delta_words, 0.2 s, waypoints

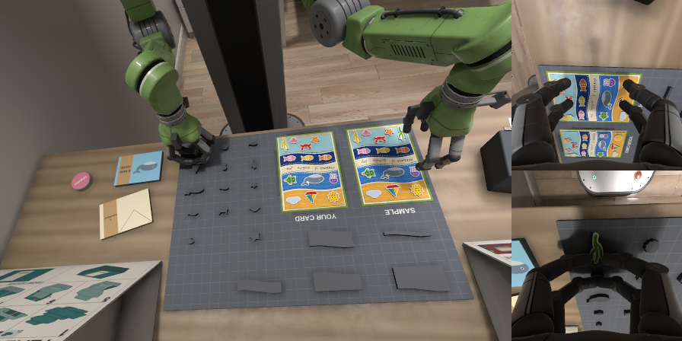R -246 595 365, 0 99 -12, 100 0 3, 12, tips 18 -14 131, 18 14 131, -18 6 130, -18 -5 129. L 277 534 317, 0 100 0, 3 0 -100, 76, tips 18 46 147, 18 -46 147, -18 -46 147, -18 46 147. Base. Camera 1415, -13 88 47, 99 15 0

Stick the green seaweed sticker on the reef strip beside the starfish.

R right 8 up 9 close 12t500506497i500490495m500493496r500507496 L right 0 open 1t500500500i500499500m500499500r500500500 B500500500
